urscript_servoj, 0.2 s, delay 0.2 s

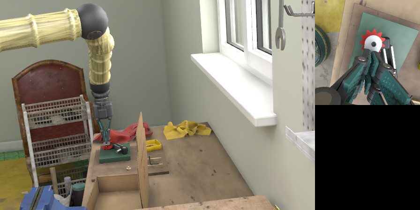R joints 96 17 51 91 -83 -54 8, 747 0 103, 0 -1 -100, 88 -48 1, 2. Torso joints 814. Base. Camera -84 -1774 720, 51 82 -25, 83 -54 -9
servoj([1.6838, 0.3006, 0.8969, 1.5878, -1.4559, -0.9381, 0.1452])
rq_move(250)
set_torso([0.814])
set_base([0.000, 0.000, 0.0000])

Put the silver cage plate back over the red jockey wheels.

servoj([1.6809, 0.2988, 0.8934, 1.5847, -1.4571, -0.9331, 0.1453])
rq_move(255)
set_base([0.000, 0.000, -0.0002])
